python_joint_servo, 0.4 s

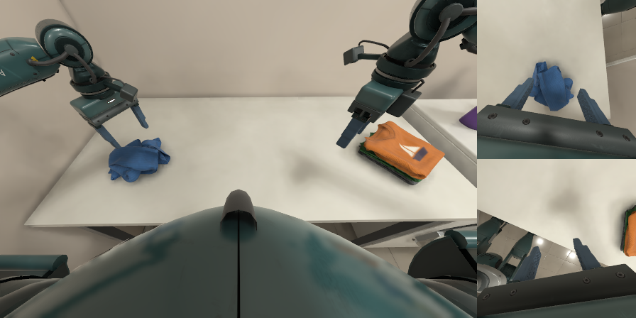R joints 127 61 -112 120 -69 91 16, 367 -253 1058, -1 0 -100, 64 -77 -1, 61. L joints 94 63 -85 108 -86 97 -75, 432 301 1001, 0 0 -100, -87 50 0, 82. Torso joints 384. Base. Head 0 52. Camera 104 0 1305, 62 0 -79, 0 -100 0
right.servo_j([2.213, 1.070, -1.948, 2.101, -1.205, 1.597, 0.283])
right.gripper.move(0.061)
left.servo_j([1.636, 1.104, -1.490, 1.879, -1.497, 1.691, -1.312])
left.gripper.move(0.082)
torso.move(0.384)
base.move(0.000, 0.000, 0.000)
head.move(0.001, 0.907)

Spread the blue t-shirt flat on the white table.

left.servo_j([1.572, 1.158, -1.513, 1.793, -1.558, 1.619, -1.216])
left.gripper.move(0.090)
head.move(0.000, 0.906)
